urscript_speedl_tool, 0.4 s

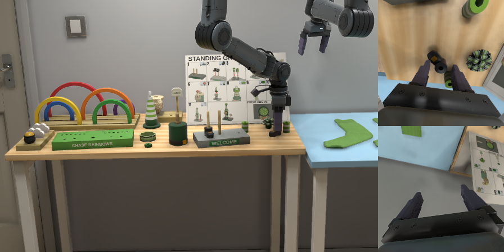R 496 341 2184, -12 95 28, -92 0 -38, 94. L 315 578 1914, 0 100 0, 11 0 99, 52. Base. Camera 614, -1 29 96, 100 3 0

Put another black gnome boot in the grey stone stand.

speedl(in_tool([0.000, 0.000, 0.000, 0.00, 0.00, 0.00]), a=5) # right
rq_move(0) # right
speedl(in_tool([0.001, 0.001, 0.008, 0.00, 0.00, 0.00]), a=5) # left
rq_move(193) # left
set_base([0.000, 0.000, 0.000])
